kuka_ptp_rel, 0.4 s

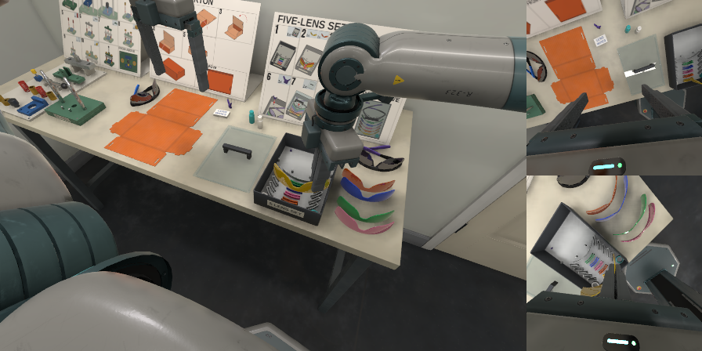R joints 99 2 -91 106 -81 87 -28, 449 115 111, 0 -1 -100, -74 -67 1, 2. L joints 137 73 -122 107 106 -99 32, 487 497 220, 0 0 -100, 0 -100 0, 128. Torso joints 584. Base. Camera 120 44 524, 54 33 -77, 52 -85 0

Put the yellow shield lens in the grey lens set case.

R: PTP_REL {A1 -0.78, A2 -0.77, A3 -0.74, A4 -0.13, A5 -1.03, A6 -0.57, A7 1.00}
R: GRIP(0.0)
